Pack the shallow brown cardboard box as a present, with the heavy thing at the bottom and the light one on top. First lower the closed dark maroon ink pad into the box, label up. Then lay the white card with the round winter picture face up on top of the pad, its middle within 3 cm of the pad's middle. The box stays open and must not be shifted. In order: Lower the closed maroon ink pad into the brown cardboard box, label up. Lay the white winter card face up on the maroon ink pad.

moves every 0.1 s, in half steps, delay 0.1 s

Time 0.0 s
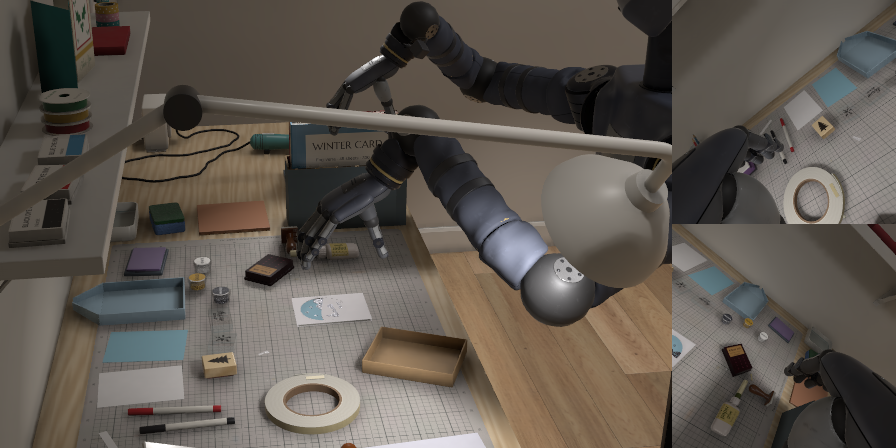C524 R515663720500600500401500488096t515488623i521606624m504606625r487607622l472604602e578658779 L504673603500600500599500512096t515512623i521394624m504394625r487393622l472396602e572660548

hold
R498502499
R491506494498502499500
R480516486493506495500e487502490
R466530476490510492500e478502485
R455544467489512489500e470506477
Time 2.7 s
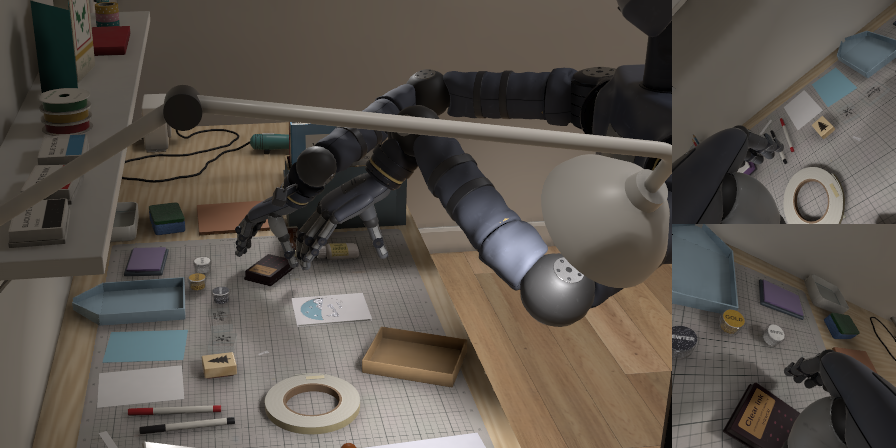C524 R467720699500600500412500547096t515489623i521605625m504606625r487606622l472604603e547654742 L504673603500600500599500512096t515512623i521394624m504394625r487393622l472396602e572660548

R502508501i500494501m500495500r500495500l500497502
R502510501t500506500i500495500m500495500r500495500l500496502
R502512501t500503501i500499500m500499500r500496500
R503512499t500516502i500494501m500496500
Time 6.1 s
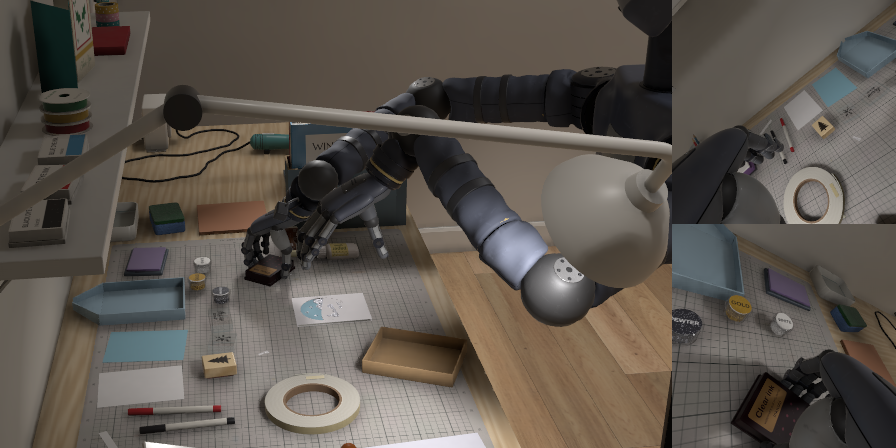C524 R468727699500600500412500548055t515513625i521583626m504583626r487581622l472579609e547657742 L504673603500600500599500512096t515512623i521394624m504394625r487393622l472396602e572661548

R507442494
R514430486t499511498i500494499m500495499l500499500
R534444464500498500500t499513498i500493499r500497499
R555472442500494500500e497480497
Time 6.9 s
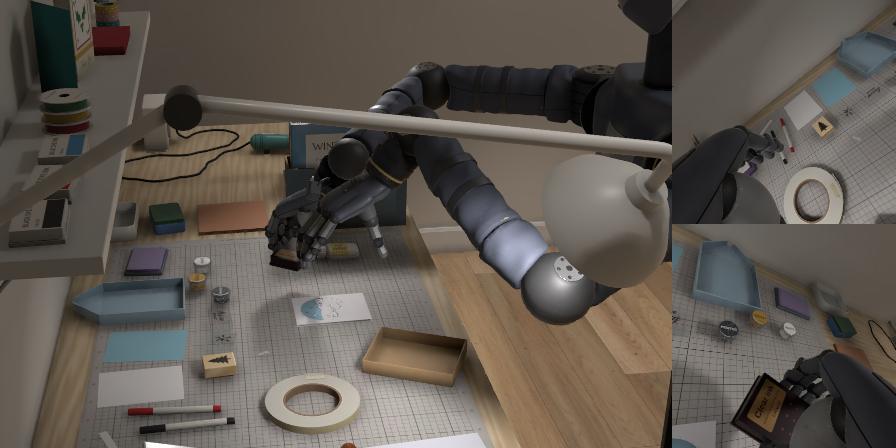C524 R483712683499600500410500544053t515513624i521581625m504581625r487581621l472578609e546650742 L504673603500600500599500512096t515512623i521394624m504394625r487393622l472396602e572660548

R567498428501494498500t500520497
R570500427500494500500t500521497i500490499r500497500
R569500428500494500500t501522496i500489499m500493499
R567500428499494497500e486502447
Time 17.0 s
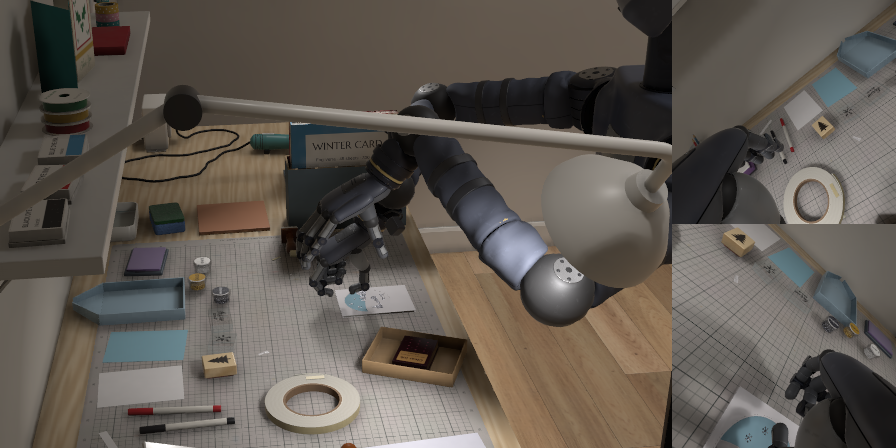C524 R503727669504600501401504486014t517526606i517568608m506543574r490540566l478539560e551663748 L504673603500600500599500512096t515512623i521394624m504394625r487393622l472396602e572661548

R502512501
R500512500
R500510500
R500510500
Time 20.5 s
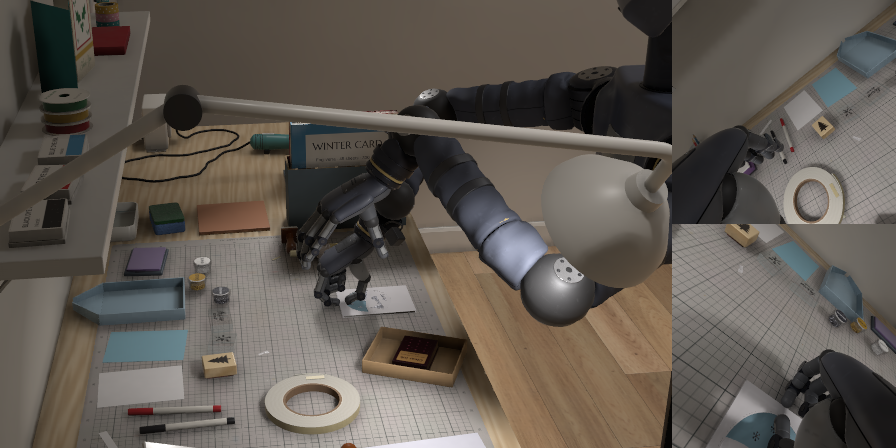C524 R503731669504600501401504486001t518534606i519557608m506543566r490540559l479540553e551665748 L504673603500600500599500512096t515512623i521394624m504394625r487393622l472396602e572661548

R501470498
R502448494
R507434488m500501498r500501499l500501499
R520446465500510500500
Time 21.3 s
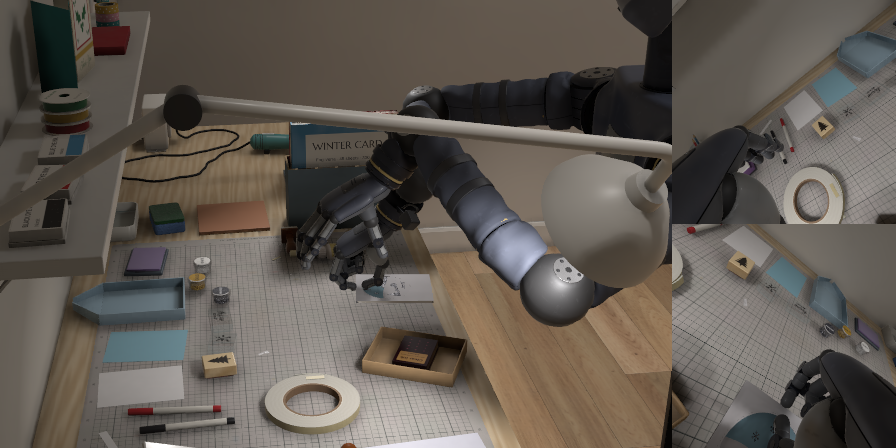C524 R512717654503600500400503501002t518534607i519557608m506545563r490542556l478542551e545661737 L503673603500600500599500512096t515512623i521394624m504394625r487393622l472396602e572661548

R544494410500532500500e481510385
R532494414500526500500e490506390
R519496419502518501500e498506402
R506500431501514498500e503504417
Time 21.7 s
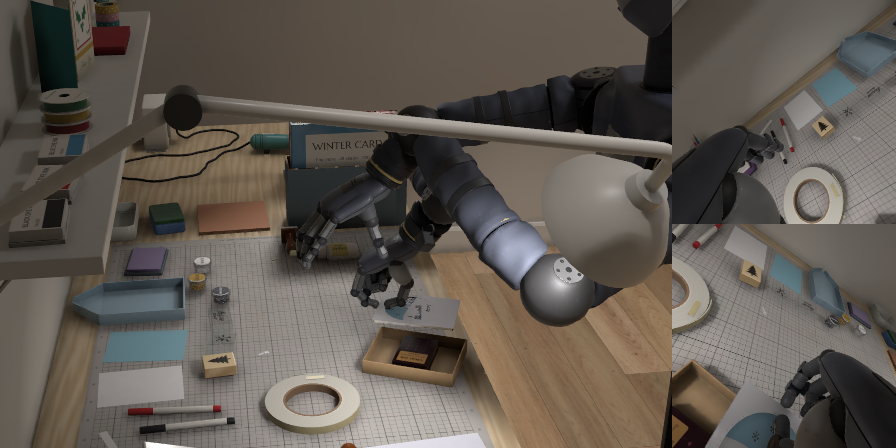C524 R521716633503600499403503523002t518534607i519557608m506545563r489542556l478542551e542664708 L504673603500600500599500512096t515512623i521394624m504394625r487393622l472396602e572661548

R495500442500514500500
R489508461500510500500
R494518478
R497516492
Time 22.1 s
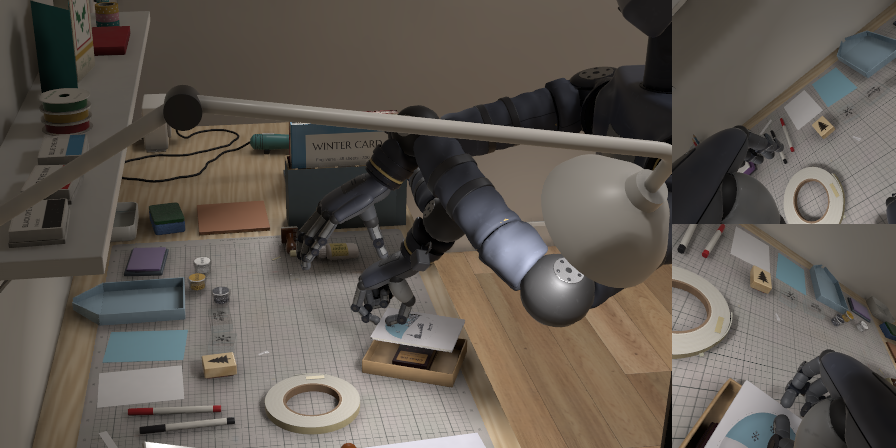C524 R519717624504600500405504530002t518534607i519557608m506545563r489542556l478542551e543664698 L504673603500600500599500512096t515512623i521394624m504394625r487393622l472396602e572661548

hold
hold
hold
R500516500497498501500
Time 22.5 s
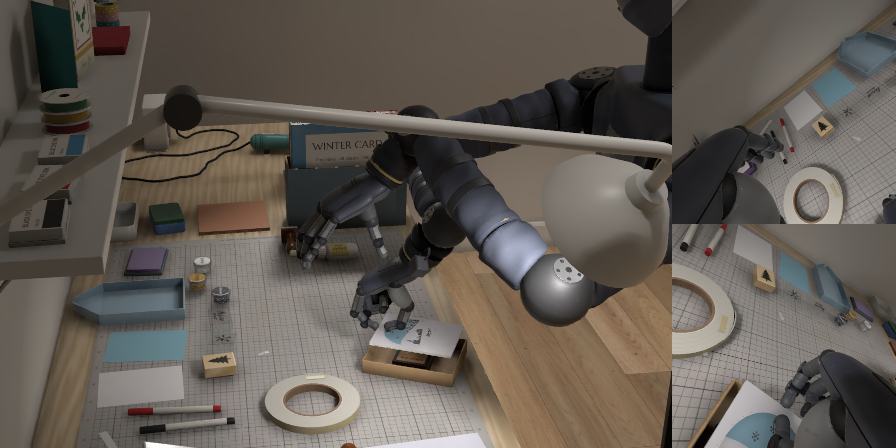C524 R519719623504600499405504530002t518534607i519557608m506545563r489542556l478542551e543665697 L504673603500600500599500512096t515512623i521394624m504394625r487393622l472396602e572661548

R500530500
R499532502497498501500
R499526502
R501514503
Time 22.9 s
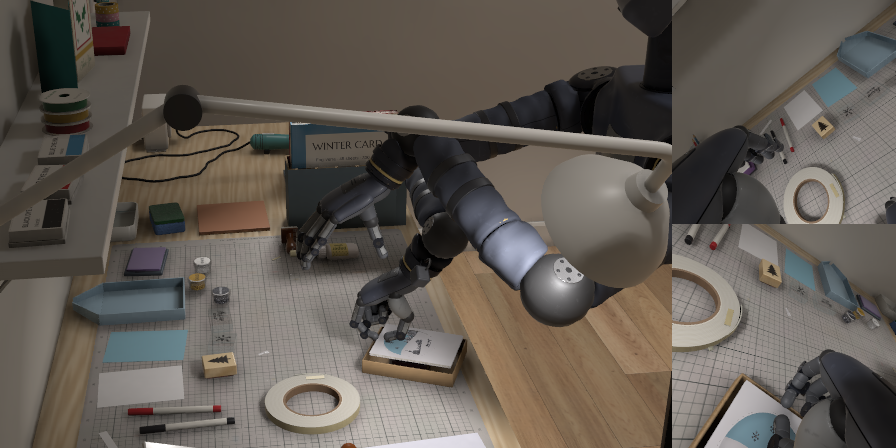C524 R519725623503600498404504528002t518534607i519557608m506545563r489542556l478542551e544669698 L503673603500600500599500512096t515512623i521394624m504394625r487393622l472396602e572661548

hold
R500500500
hold
Rt500505498i501496498
R498500499t500502499i500498499
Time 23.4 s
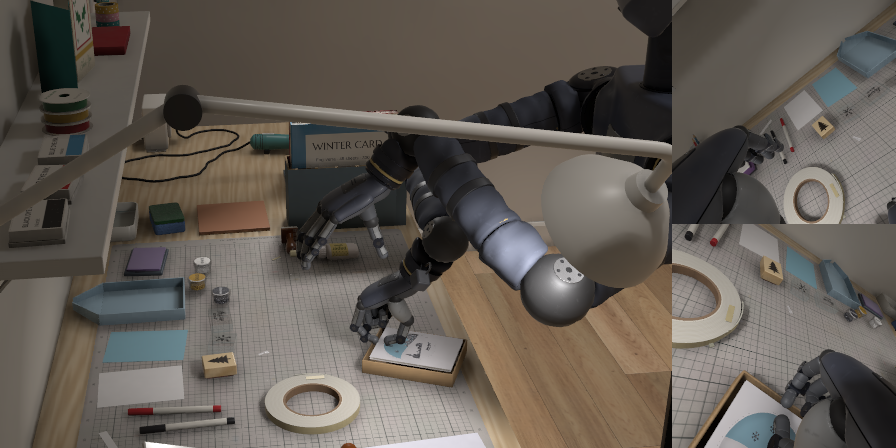C524 R519725623503600498404503529002t518534607i519557608m506545563r489542556l478542551e544669698 L504673603500600500599500512096t515512623i521394624m504394625r487393622l472396602e572661548

R496500500t500499500i500501500
R495498502t500498500i500502500
R495494502t500496500i500504500
R497480501t500493501i499508500m500499502r500499502l500499501
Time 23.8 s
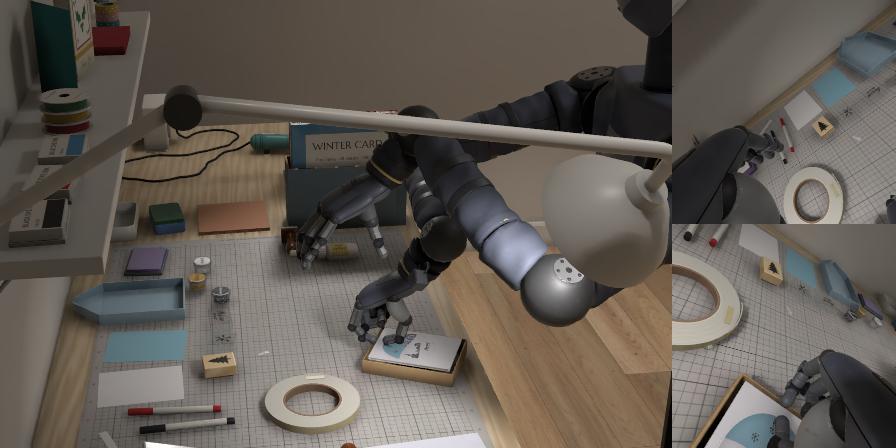C524 R518725623503600498404504529004t518532607i519558608m506545563r489542556l478542551e544669698 L504673603500600500599500512096t515512623i521394624m504394625r487393622l472396602e572661548

R500462500t499487501i498515500m500499506r500499504l501499504e494474500
R503440503t498488500i498515500r501497505l501497504
R504424512m500500506r500499506l501499505
R509424538i499505500m500500506e489460534
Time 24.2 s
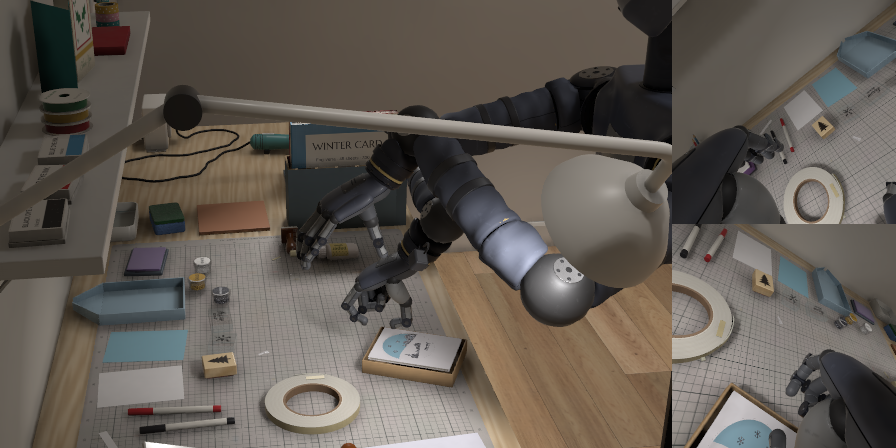C524 R518715624503600497404503529024t517519607i517574608m506544568r490540560l478539554e543664699 L504673603500600500599500512096t515512623i521394624m504394625r487393622l472396602e572660548

R514434563r500501503l500500503e487442561
R518450580r500500502e490432574
R520464585r500500502l500500502e497444583
R520472579r500500502l501500502e502456576
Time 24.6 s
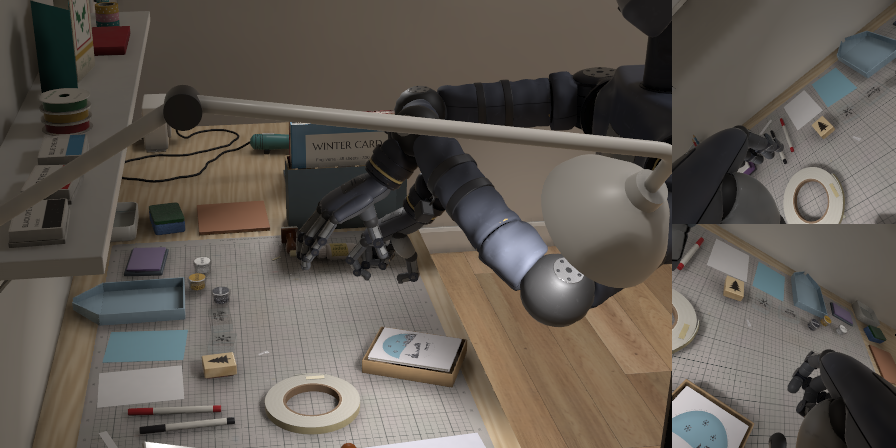C524 R521702638502600497404503529027t516518607i516577608m506544574r490540564l478539558e540653711 L503673603500600500599500512096t515512623i521394624m504394625r487393622l472396602e572661548

R517476571e508452566
R513480559e510464558
R510484545e510478540
R506490524e505494519
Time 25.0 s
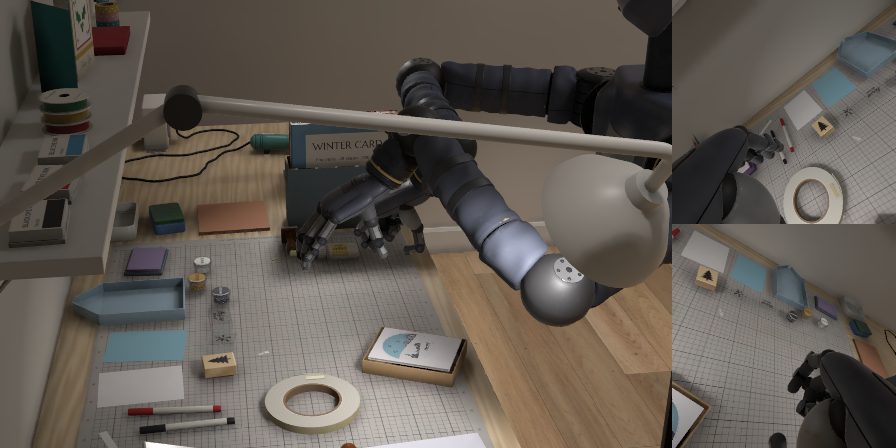C524 R525696654502600497404503529027t516518607i516577608m506544574r490540566l479539560e542642728 L504673603500600500599500512096t515512623i521394624m504394625r487393622l472396602e572661548

R502498507e502500507
R500500500
hold
hold
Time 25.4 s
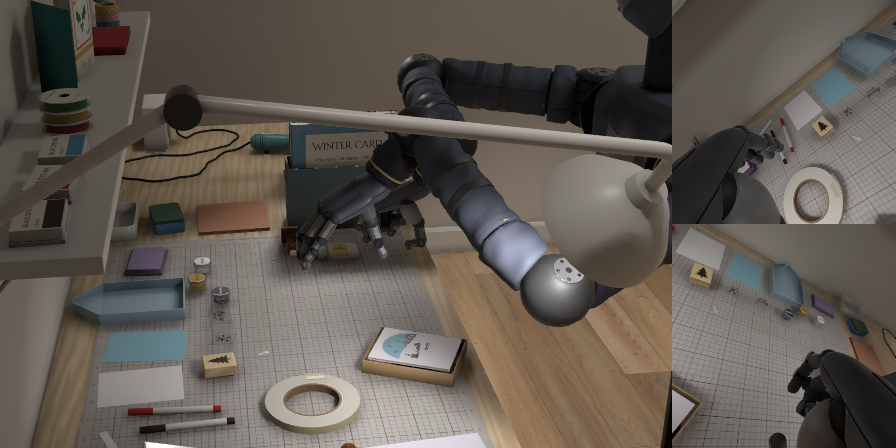C524 R525696655503600497404503529027t516518607i516577608m506544574r490540566l479539560e542642729 L504673603500600500599500512096t515512623i521394624m504394625r487393622l472396602e572661548

hold
hold
hold
hold
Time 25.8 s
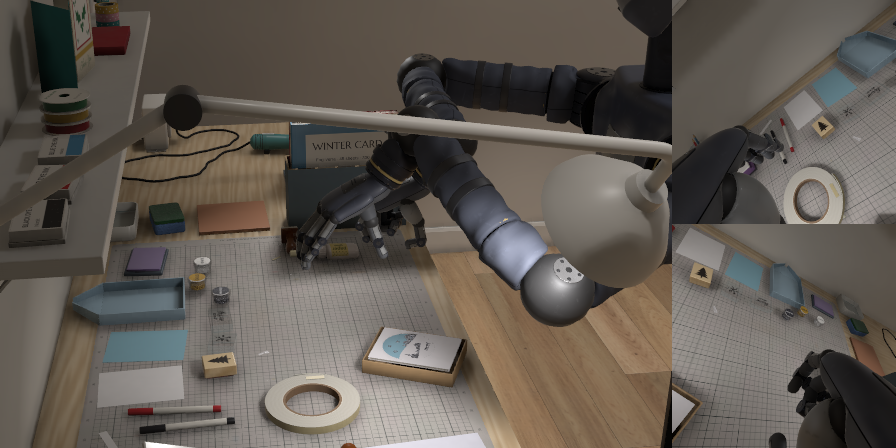C524 R525696655503600498404503529027t516518607i516577608m506544574r490540566l479539560e542642729 L504673603500600500599500512096t515512623i521394624m504394625r487393622l472396602e572661548

hold
hold
hold
hold
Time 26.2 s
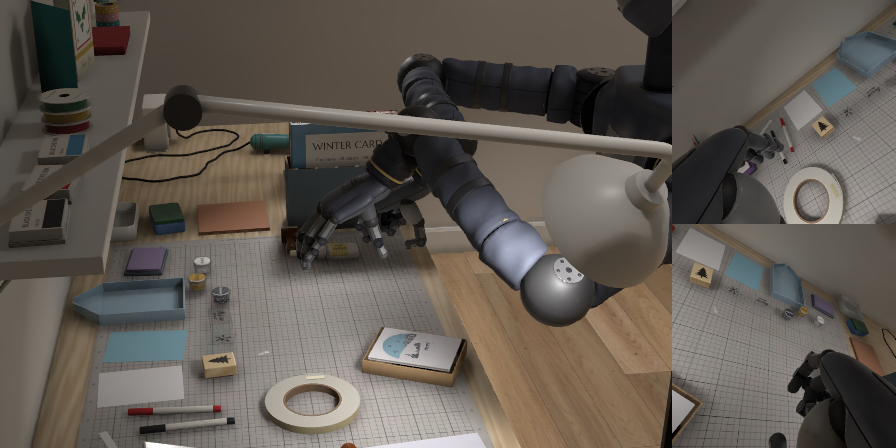C524 R525696655503600498404503529027t516518607i516577608m506544574r490540566l479539560e542642729 L504673603500600500599500512096t515512623i521394624m504394625r487393622l472396602e572661548

done
